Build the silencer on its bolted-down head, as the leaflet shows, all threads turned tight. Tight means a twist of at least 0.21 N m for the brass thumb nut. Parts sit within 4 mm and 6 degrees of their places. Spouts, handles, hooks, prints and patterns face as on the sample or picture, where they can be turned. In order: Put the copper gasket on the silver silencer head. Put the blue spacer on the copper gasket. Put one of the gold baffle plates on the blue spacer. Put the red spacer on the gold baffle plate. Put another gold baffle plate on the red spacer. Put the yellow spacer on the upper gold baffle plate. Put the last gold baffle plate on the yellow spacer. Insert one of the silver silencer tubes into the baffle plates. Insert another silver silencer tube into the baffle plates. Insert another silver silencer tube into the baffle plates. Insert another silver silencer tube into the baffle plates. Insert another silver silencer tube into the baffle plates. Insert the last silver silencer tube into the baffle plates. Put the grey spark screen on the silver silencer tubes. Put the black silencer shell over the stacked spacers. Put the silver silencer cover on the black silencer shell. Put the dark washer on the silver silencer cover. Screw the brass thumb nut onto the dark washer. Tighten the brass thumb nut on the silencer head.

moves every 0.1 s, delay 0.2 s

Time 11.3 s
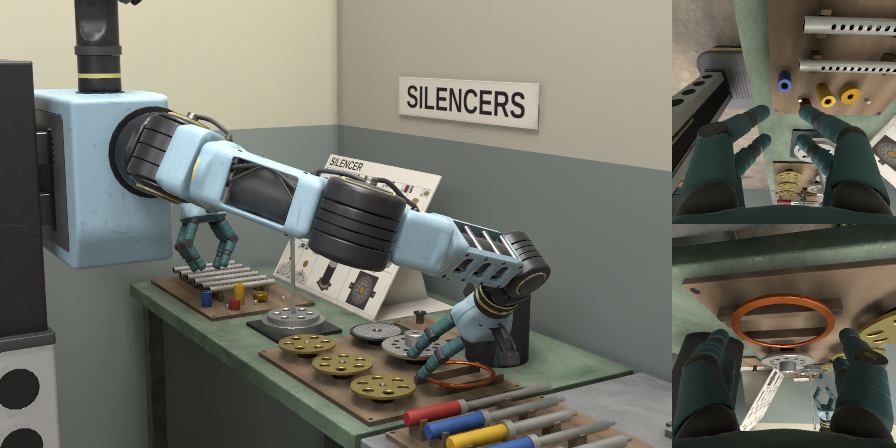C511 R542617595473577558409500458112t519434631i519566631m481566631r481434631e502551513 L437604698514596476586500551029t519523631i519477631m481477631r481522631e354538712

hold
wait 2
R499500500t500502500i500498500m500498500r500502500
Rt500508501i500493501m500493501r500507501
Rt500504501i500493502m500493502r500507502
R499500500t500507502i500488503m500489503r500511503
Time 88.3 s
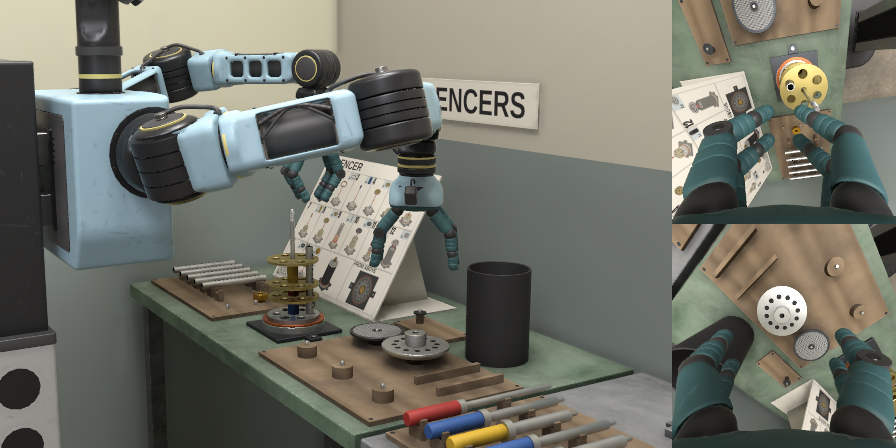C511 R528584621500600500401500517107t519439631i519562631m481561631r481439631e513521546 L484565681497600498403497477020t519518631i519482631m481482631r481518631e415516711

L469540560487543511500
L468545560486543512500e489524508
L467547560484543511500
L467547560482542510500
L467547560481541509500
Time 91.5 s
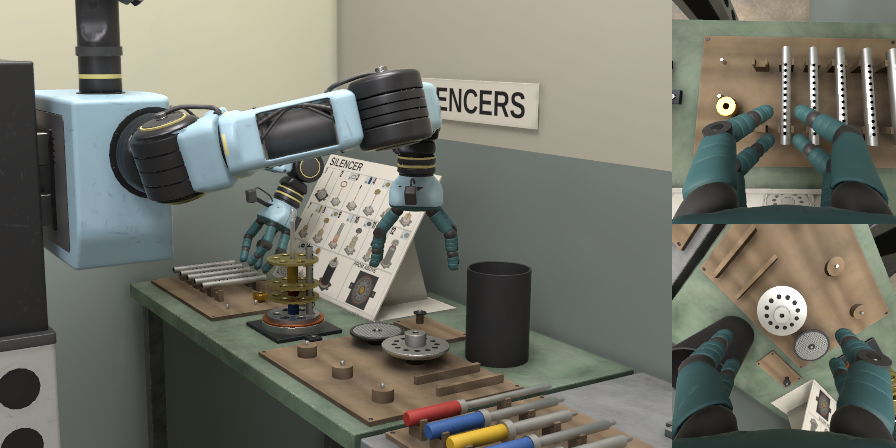C511 R528584621500600500401500517107t519439631i519562631m481561631r481439631e513521546 L457613733455585474450500587021t519518631i519481631m481482631r481518631e416545713

hold
hold
hold
hold
hold
L499500500t500495500i500505500m500505500r500495500
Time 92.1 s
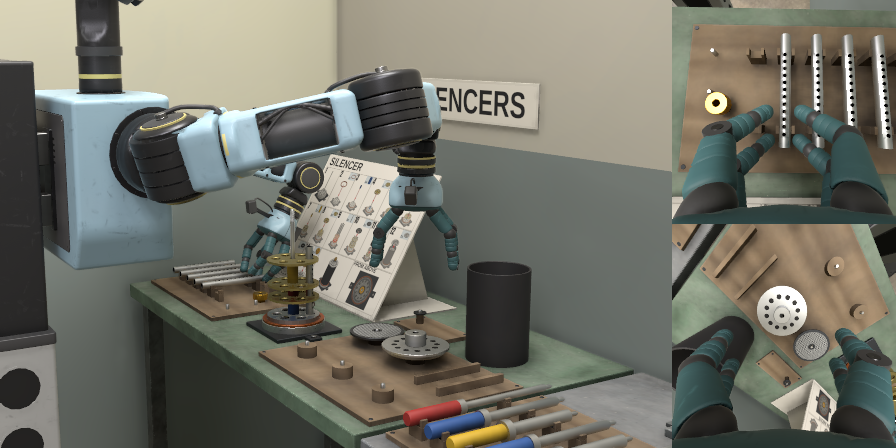C511 R528584621500600500401500517107t519439631i519562631m481561631r481439631e513521546 L456616733455586474450500587021t519518631i519481631m481482631r481518631e416546713

hold
Lt500495500r500495500
L498500499t500495500i500505500m500505500r500495500
Lt500495500i500505500m500505500r500499500
Lt500495500i500505500m500499500
L499499499t500495500i500505500m500499500
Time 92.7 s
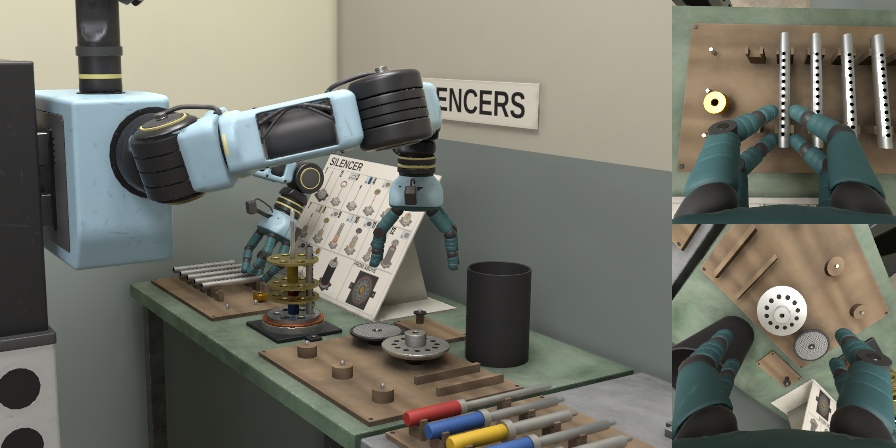C511 R528584621500600500401500517107t519439631i519562631m481561631r481439631e513521546 L456617734455586475450500587005t519510631i519489631m481487632r481514632e416546713

Lt500495500i500505500r500500499
Li500505500
Lt500499499i500502499m500504499r500497499
Lt500497498i500504497m500507497r500494498
hold
Lt500496499i500505498m500507498r500494499
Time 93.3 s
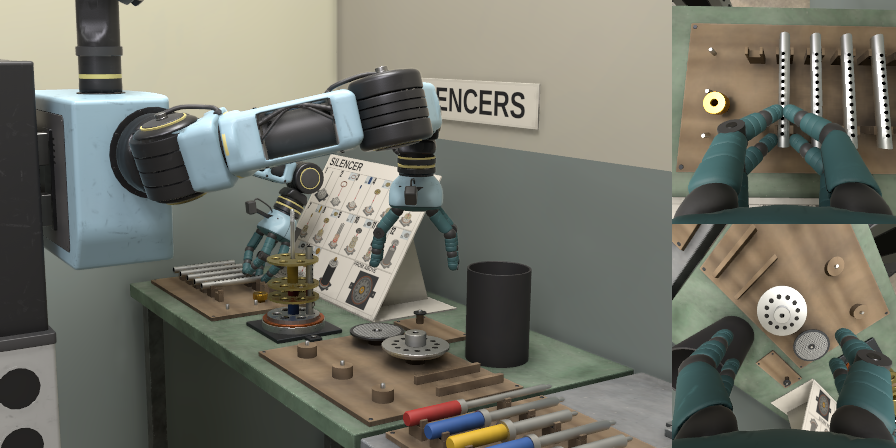C511 R528584621500600500401500517107t519439631i519562631m481561631r481439631e513521546 L456617734455586474450500587000t519506631i519492631m481486631r481513631e417546713

Lt500497499
hold
L498497498500500499500m500506498r500494498
L497492498501500498500
L495486497502500497500
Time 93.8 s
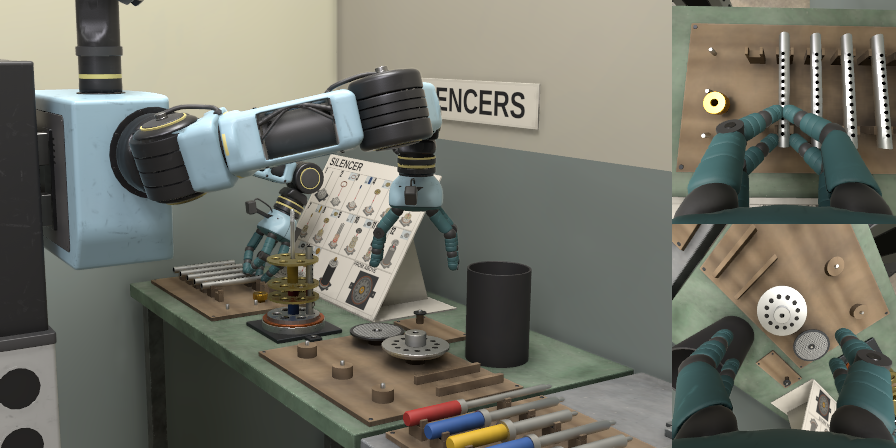C511 R528584621500600500401500517107t519439631i519562631m481561631r481439631e513521546 L456617734455586475450500587000t519505631i519492631m481487631r481513631e416546713

L491477495503500495500
L487469492504500493500
L481461488506500490500e448475516
L475456485507500488500i500504498e439476512
L468456481507500486500e431480508
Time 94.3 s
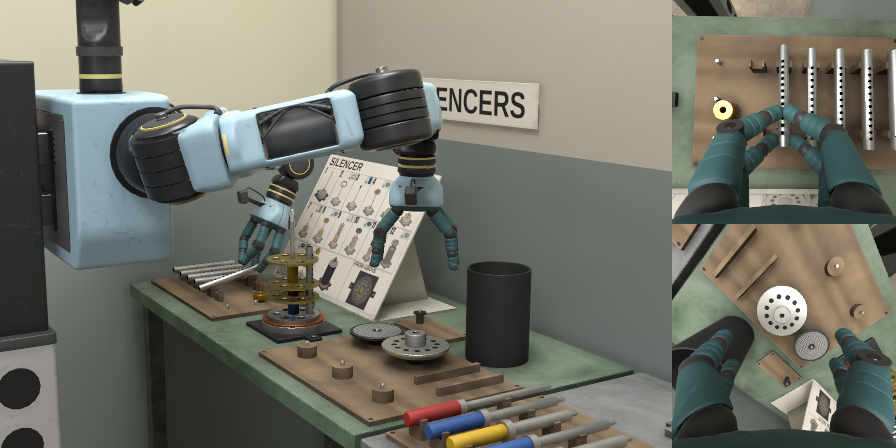C511 R528584621500600500401500517107t519439631i519562631m481561631r481439631e513521546 L452606731464591480451499587000t519505631i519493631m481487631r481513631e403539718

L464459478507500486500e430487502
L464466478506500487500t500498499
L467474480505500489500
L473482484504500492500
L479488487503500494500
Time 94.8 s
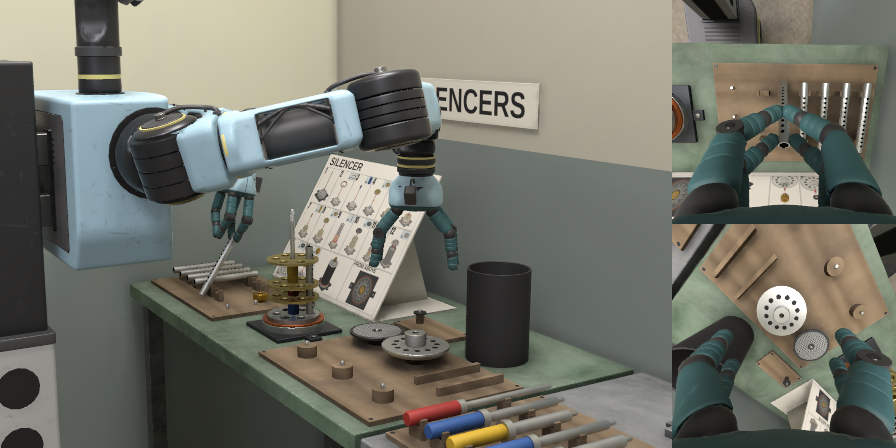C511 R528584621500600500401500517107t519439631i519562631m481561631r481439631e513521546 L440592724480597490451500587000t519505631i519492631m481487631r481513631e375534719

L485493491502500496500
L489496493501500497500
L492496494501500498500
L494493495501499498500
L496486495
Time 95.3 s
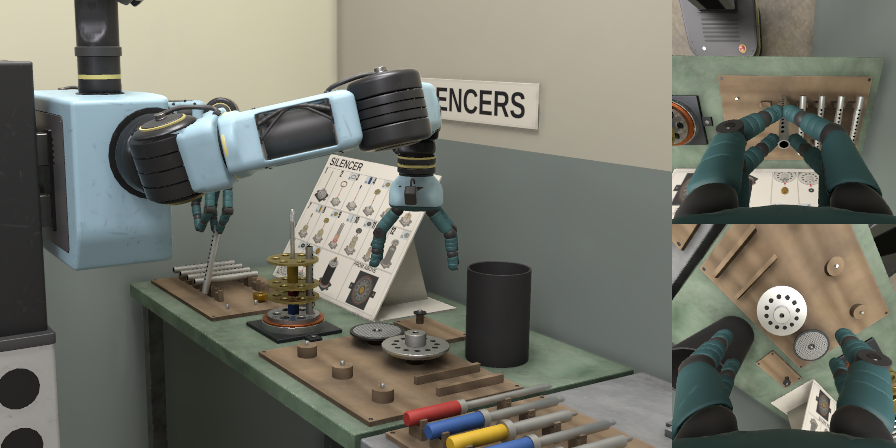C511 R528584621500600500401500517107t519439631i519562631m481561631r481439631e513521546 L434589721487599493451500587000t519505631i519492631m481487631r481513631e364535717

L500479494501498498500
L509469490501495499500
L519462485501492499500t500498499
L531456479501487499500i500503499
L542454474501484498500
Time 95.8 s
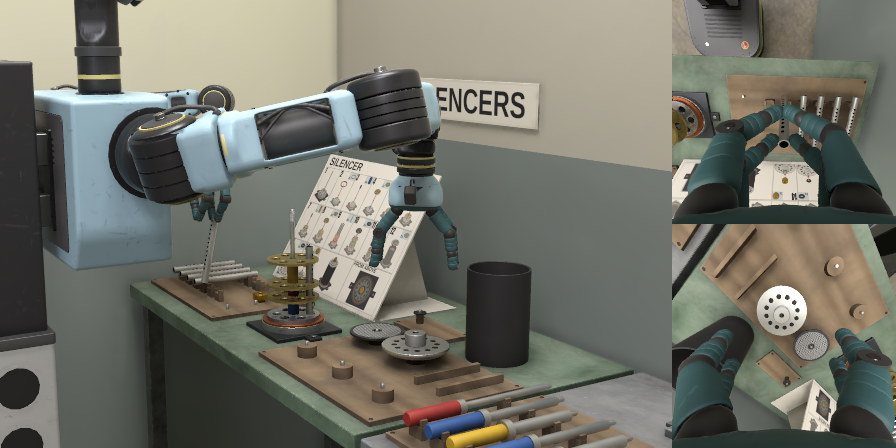C511 R528584621500600500401500517107t519439631i519562631m481561631r481439631e513521546 L437579717490599494445500584000t519505631i519492631m481487631r481513631e365534717

L552454468501480498500e552477508
L559455465501478498500i500503498e560473504
L562458462501476498500e565469498
L564462460501476498500
L564467457502477498500
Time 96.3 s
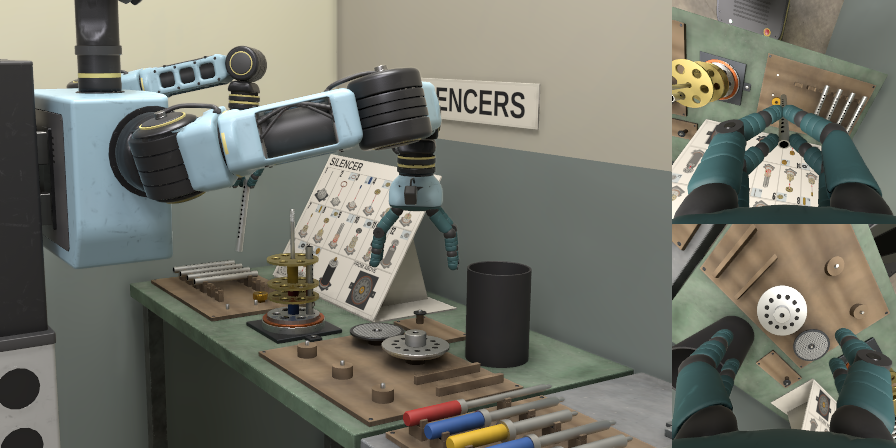C511 R528584621500600500401500517107t519439631i519562631m481561631r481439631e513521546 L459560705494600493423499564000t519505631i519492630m481487631r481513631e386525719

L563473455502479498500
L559481451501481498500
L553489449501483498500e556484474
L539495447501485498500e544487476
L523499447501487499500e532489479
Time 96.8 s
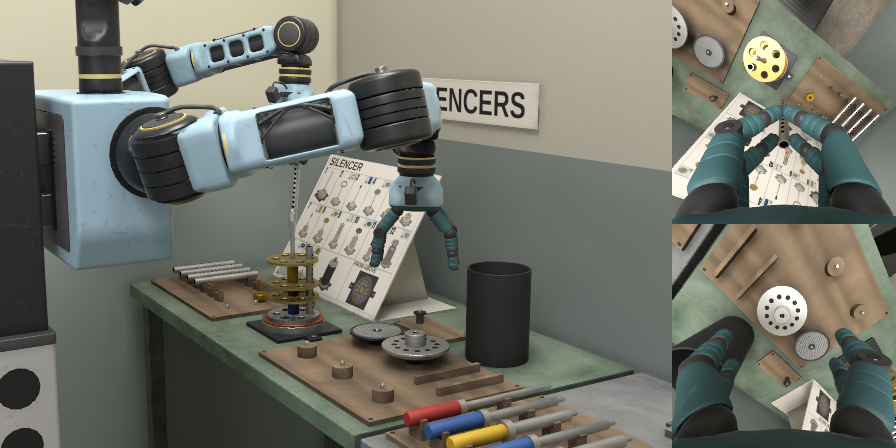C511 R528584621500600500401500517107t519439631i519562631m481561631r481439631e513521546 L482551688496600494409499542000t519505631i519492630m481487631r481513631e412515712

L505501450501490499500
L491502456500492499500
L484502466500494499500
L482501475
L486501485
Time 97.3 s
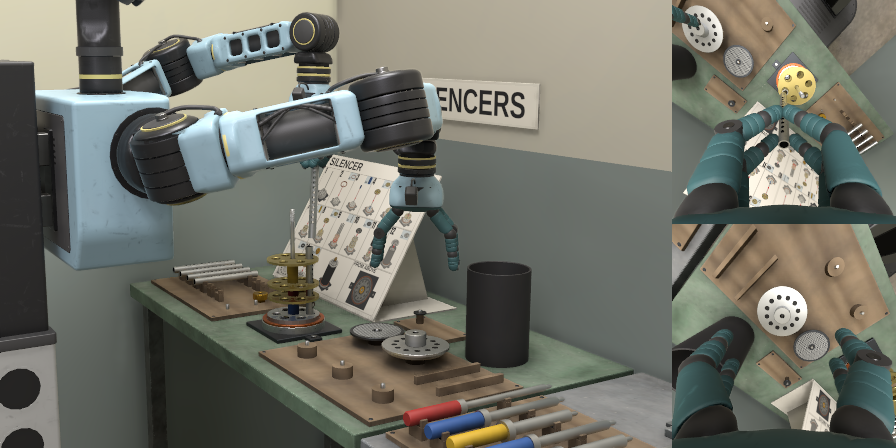C511 R528584621500600500401500517107t519439631i519562631m481561631r481439631e513521546 L486552668498600495404499528000t519505631i519492630m481487631r481513631e420512706

L491500492500499500500
L495500496
Li500504499
hold
hold
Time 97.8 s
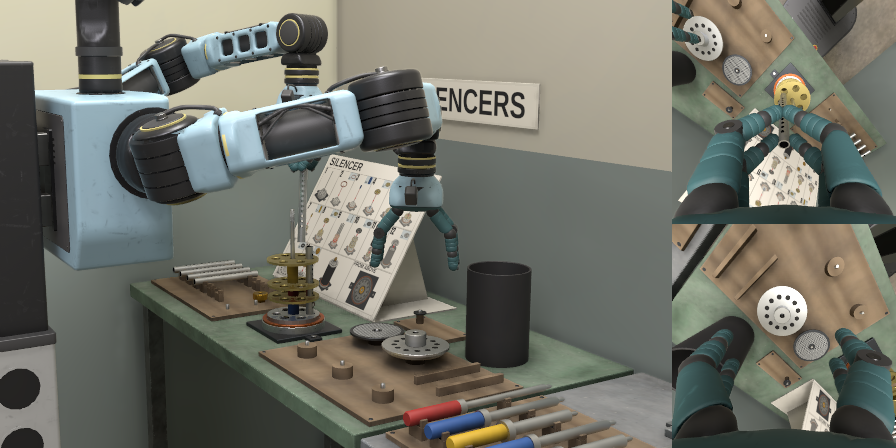C511 R528584621500600500401500517107t519439631i519562631m481561631r481439631e513521546 L482552664498600496404499526000t519505631i519492630m481487631r481513631e419511707

hold
hold
hold
L498500501
hold
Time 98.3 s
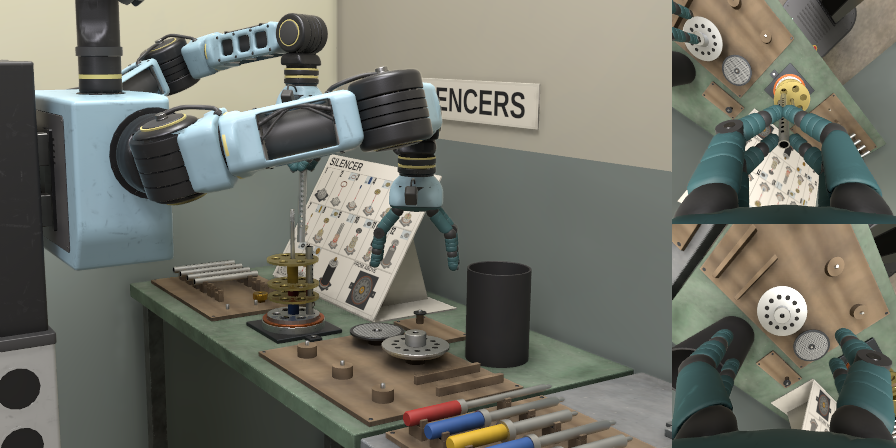C511 R528584621500600500401500517107t519439631i519562631m481561631r481439631e513521546 L482552664498600495404499526000t519505631i519492631m481487631r481513631e419511707

hold
hold
hold
hold
L499505499
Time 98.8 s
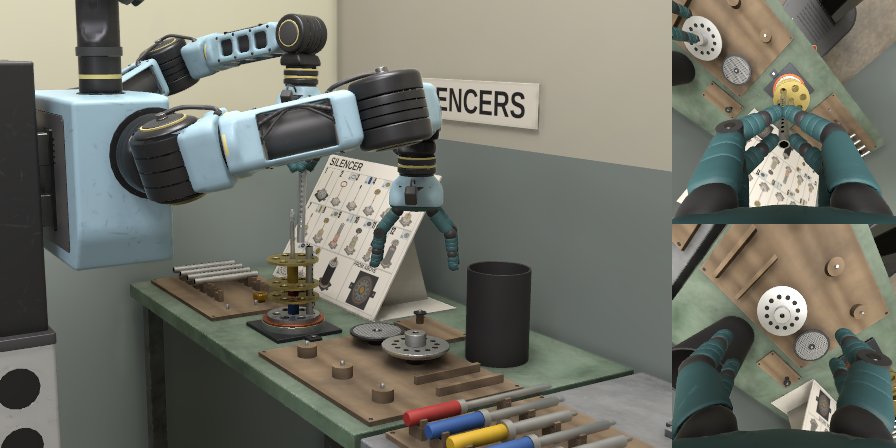C511 R528584621500600500401500517107t519439631i519562631m481561631r481439631e513521546 L482552664498600495404499526000t519505631i519492631m481487631r481513631e419511707

L499512498
L498518498499500499500
L498520497
L498516497
L498512497500500500500
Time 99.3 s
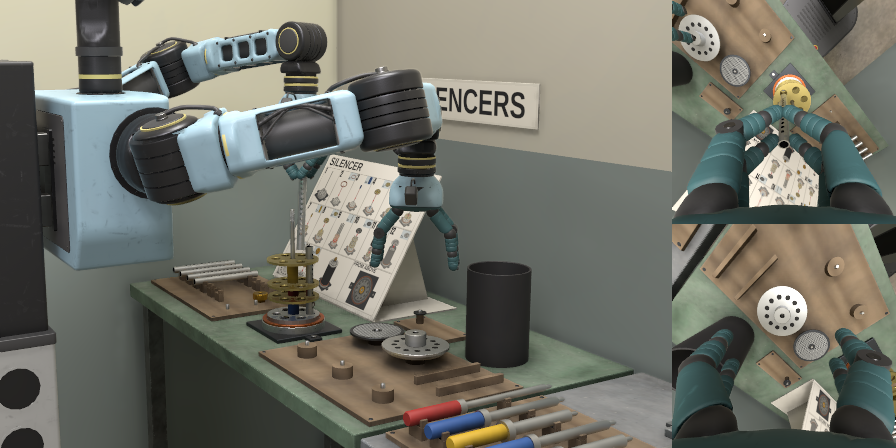C511 R528584621500600500401500517107t519439631i519562631m481561631r481439631e513521546 L482557664499600495403500526000t519505631i519492631m481487631r481513631e419514708

L499507499
L500504501
L500502503
L500501504
L499502502t500499499
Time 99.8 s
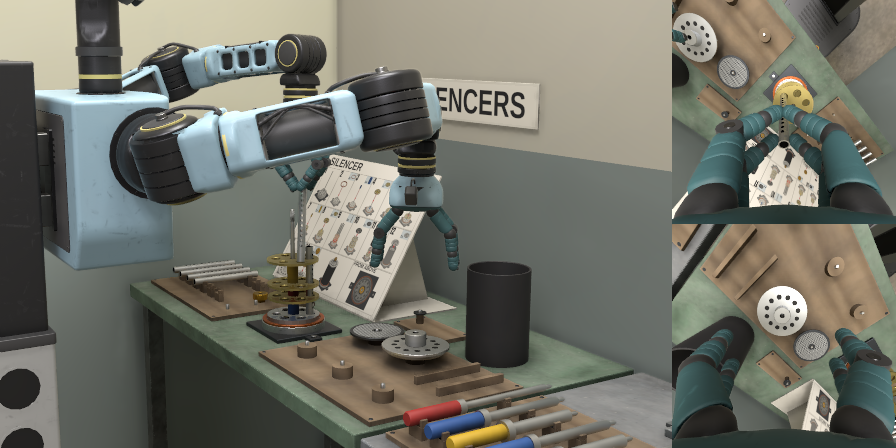C511 R528584621500600500401500517107t519439631i519562631m481561631r481439631e513521546 L482561664498600495403500526000t519505631i519492631m481487631r481513631e419515708

L498504499e499498500
L497507495
L497509493t500498499i500503499
L497508493
L498507495
